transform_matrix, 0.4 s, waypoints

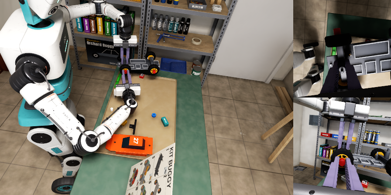R 426 77 145, 0 100 2, 100 0 0, 17. L 428 171 155, 0 1 -100, 100 -2 0, 17. Base. Camera 334 -836 901, 17 67 -72, 98 -15 9
right matrix: 0.002 1.000 -0.003 0.426 -0.015 0.003 1.000 0.077 1.000 -0.002 0.015 0.145; gripper: 0.017
left matrix: 0.018 1.000 -0.002 0.428 1.000 -0.018 0.009 0.171 0.009 -0.002 -1.000 0.155; gripper: 0.017
base: 0.000 0.000 0.000

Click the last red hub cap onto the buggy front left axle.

right matrix: -0.001 1.000 -0.002 0.430 -0.005 0.002 1.000 0.079 1.000 0.001 0.004 0.144; gripper: 0.000
left matrix: -0.002 1.000 0.007 0.429 1.000 0.002 0.008 0.177 0.008 0.007 -1.000 0.155; gripper: 0.000
